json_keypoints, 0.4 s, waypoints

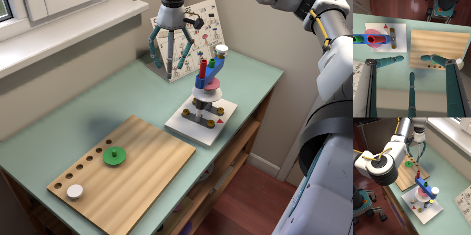R 519 -343 321, 0 0 -100, 41 91 -1, 57, tips 0 -35 199, 30 17 199, -30 17 199. Base. Camera 86 277 830, 39 -62 -69, -81 -58 7
{"arm": {"points": [519.6, -342.6, 441.3, 503.4, -378.4, 321.5, 534.9, -308.0, 321.0], "thumb": [0.0, -35.0, 199.2], "index": [30.3, 17.5, 199.2], "middle": [-30.4, 17.4, 198.9]}, "base": [0.0, 0.0, 0.000]}

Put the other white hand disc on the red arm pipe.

{"arm": {"points": [543.2, -193.0, 364.3, 527.9, -228.2, 244.2, 558.2, -157.5, 244.3], "thumb": [0.0, -35.1, 199.2], "index": [30.6, 17.6, 199.2], "middle": [-29.9, 17.6, 198.9]}}
